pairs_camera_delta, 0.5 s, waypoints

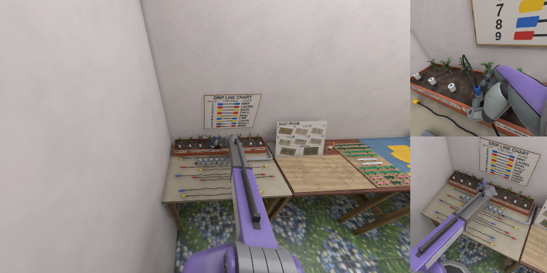R 43 71 1148, -68 62 39, -13 -63 77, 15, tips 17 25 104, 17 75 106, 7 36 86, -8 31 78, -18 33 70. Base. Camera 893, 0 -76 -65

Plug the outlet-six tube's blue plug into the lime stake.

position x=-4 y=-8 z=-2 rotation rx=+1.7 ry=+14.2 rz=+6.6 grip=-2 thumb thumb_x=+0 thumb_y=+0 thumb_z=+0 index index_x=+1 index_y=-5 index_z=-1 middle middle_x=+0 middle_y=+0 middle_z=-1 ring ring_x=+0 ring_y=+0 ring_z=+0 little little_x=+0 little_y=+0 little_z=+0 | base forward=+0 left=+0 turn_left=+0.0
